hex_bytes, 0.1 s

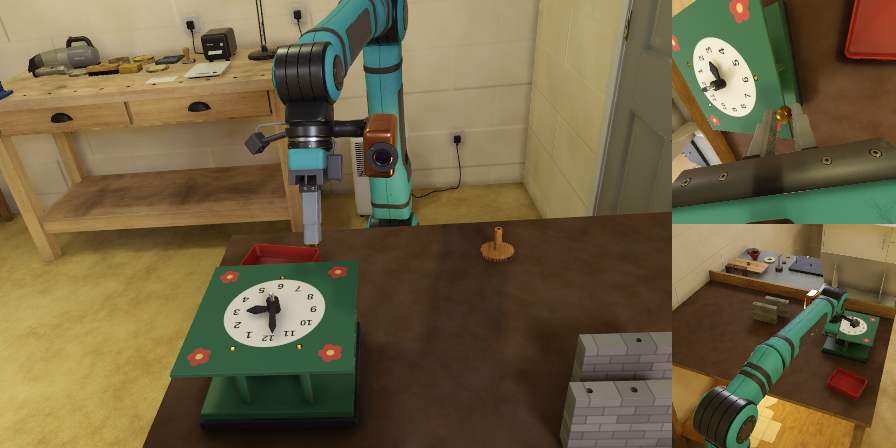R -74 397 646, -7 91 -41, 4 41 91, 20. Base. Camera 1453, -5 51 86, 99 10 0

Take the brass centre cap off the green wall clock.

7B78C68DD7987C2775FF8800800800
